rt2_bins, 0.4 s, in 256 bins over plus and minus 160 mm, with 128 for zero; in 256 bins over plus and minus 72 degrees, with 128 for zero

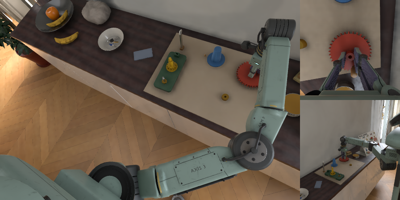R 836 -203 49, 0 -1 -100, 98 -22 0, 22. Base. Camera 368 -155 816, 20 35 -92, 48 -85 -21

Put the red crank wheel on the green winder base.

0 122 139 158 128 128 122 255 128 128 128
